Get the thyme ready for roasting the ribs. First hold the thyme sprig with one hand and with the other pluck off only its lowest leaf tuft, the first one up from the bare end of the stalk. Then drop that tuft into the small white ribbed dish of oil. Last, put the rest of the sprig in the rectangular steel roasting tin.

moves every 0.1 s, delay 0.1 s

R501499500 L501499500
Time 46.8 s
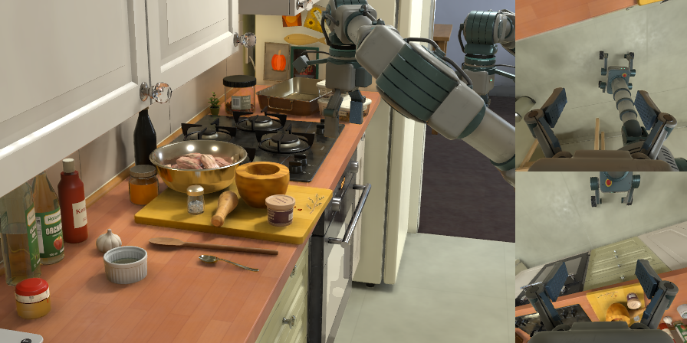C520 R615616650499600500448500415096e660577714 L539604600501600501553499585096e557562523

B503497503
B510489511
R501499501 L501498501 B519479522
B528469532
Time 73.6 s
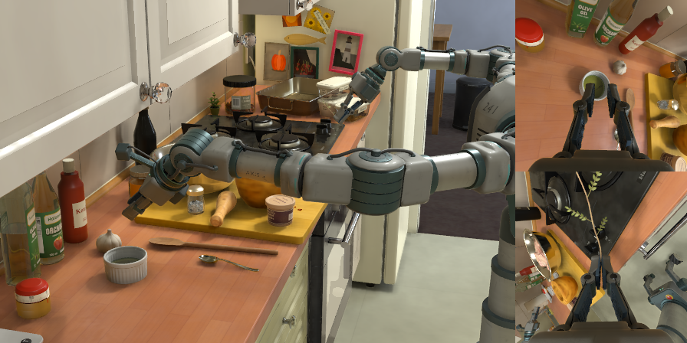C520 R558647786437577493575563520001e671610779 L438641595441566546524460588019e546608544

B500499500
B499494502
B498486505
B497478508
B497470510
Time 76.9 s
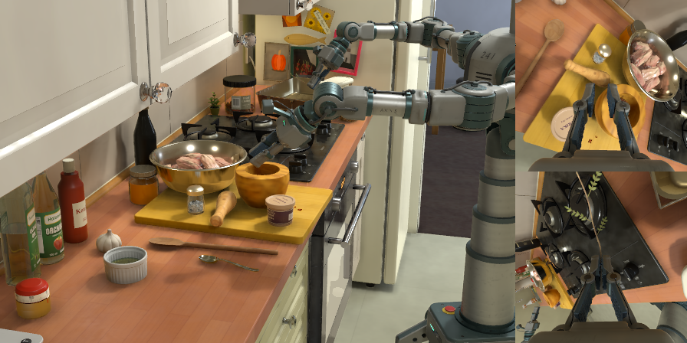C520 R546647892443577472563563545001e654610924 L498641671428566523492460591019e618609661

hold
hold
hold
hold
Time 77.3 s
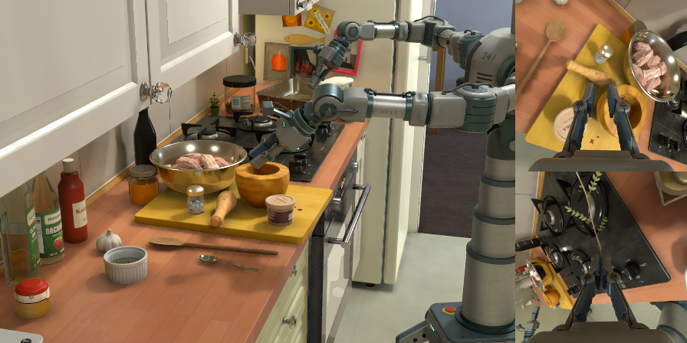C520 R546647891443577472563563545001e654610924 L498641671428566523492460591019e617608661

hold
hold
R500498504499502500500
R498499511498504500500
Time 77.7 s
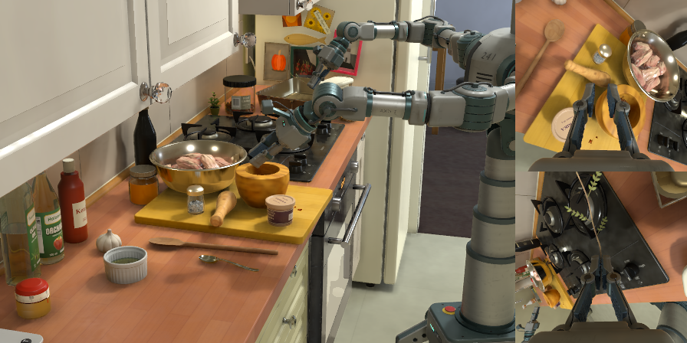C520 R546647892443577472564563545001e655610925 L498641671428566523492460591019e617608661

R495500520497506499500
R493500529497509498500
R491500538495512498500
R489501544494514498500
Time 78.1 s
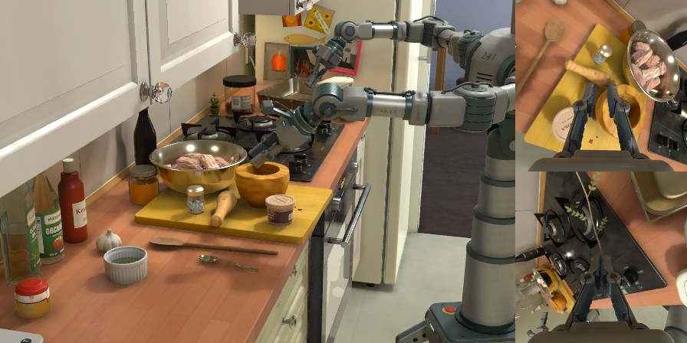C520 R543648902442577474569564534001e654610924 L498641671428566523492460591019e617608661

R489503547494515497500
R489507548494516496500
R491511547494516496500
R492515546493515495500
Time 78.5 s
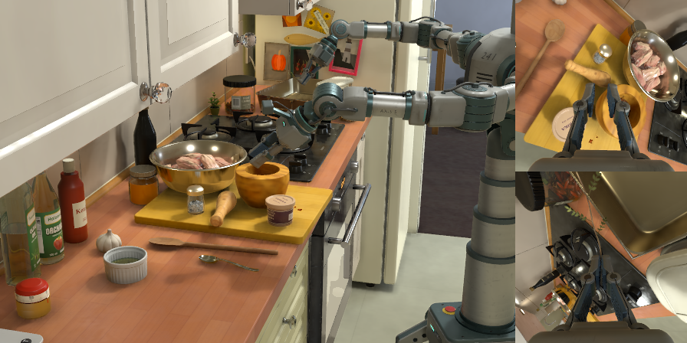C520 R538651923441578479578562511001e649612923 L498641671428566523492460591019e617608661

R494521543494514493500
R495527538495513490500
R496532526496509488500
R497535514498506488500
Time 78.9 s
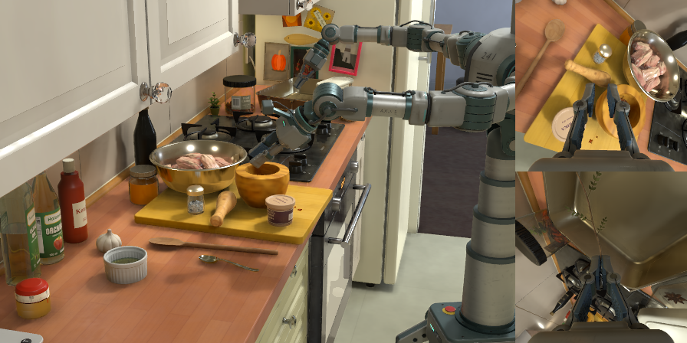C520 R535661940447582481585552490001e636616920 L498641671428566523492460591019e617608661

R499530505500503489500e469508485
R501522501500501491500e474506486
R501513499500500494500e480504488
R501509498500500496500
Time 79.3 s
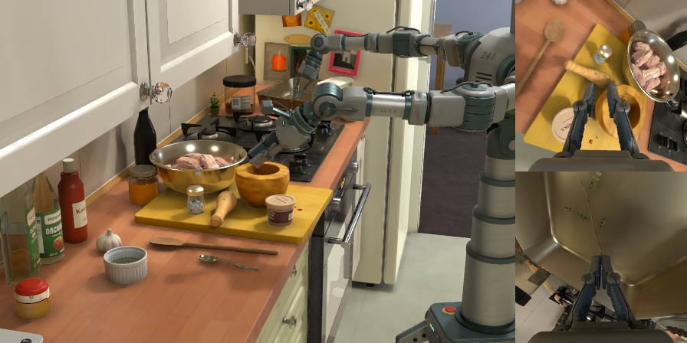C520 R534674943459589481591539486001e626618915 L498641671428566523492460591019e617608661

R501504498
hold
hold
hold
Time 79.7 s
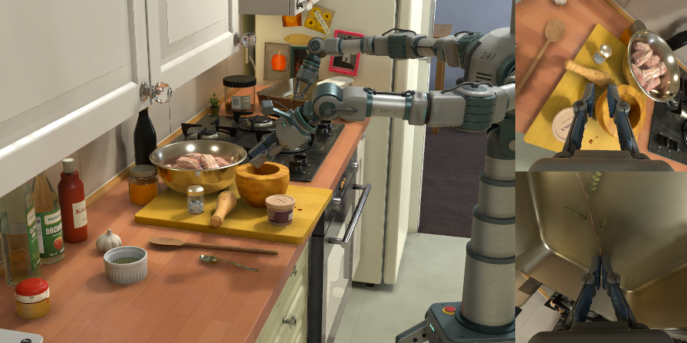C520 R534676943461590481592537486001e625619914 L498641671428566523492460591019e618608661

hold
hold
R501497499
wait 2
R502497499
hold
R502497499500500500513
hold
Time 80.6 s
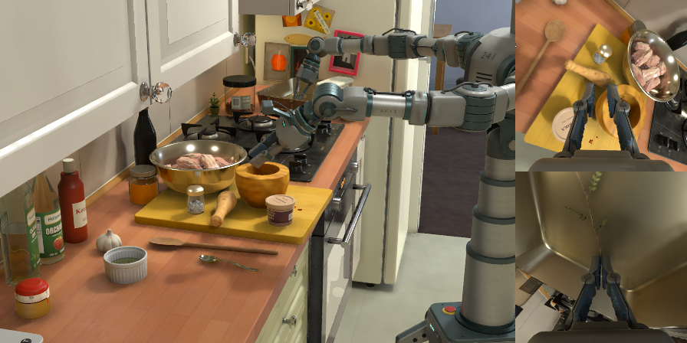C520 R534676943461590481592537486003e625619914 L498641671428566523492460591019e618608661

R501498498
hold
hold
R502493499500500502500
